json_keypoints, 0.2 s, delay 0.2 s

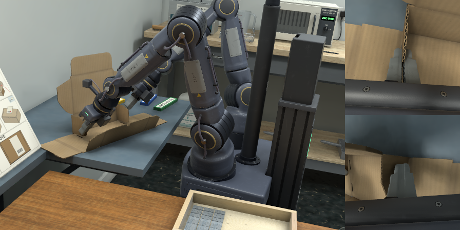R 448 20 44, 45 46 -77, -16 -80 -57, 0. L 486 240 31, 57 -11 -81, -20 -98 -1, 2. Base. Camera -246 1470 617, 31 -89 -34, -93 -36 9
{"right": {"points": [394.1, -34.3, 136.1, 450.0, 28.4, 49.8, 446.8, 12.3, 38.4]}, "left": {"points": [417.4, 253.3, 129.1, 483.7, 229.6, 31.3, 488.1, 251.2, 31.5]}, "base": [0.0, 0.0, 0.000]}

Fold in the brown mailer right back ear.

{"right": {"points": [405.2, 20.0, 143.3, 465.8, 64.5, 49.3, 462.1, 46.6, 40.6]}, "left": {"points": [418.0, 253.3, 127.5, 484.0, 230.0, 29.5, 488.1, 249.6, 29.6]}, "base": [0.2, 0.0, -0.001]}
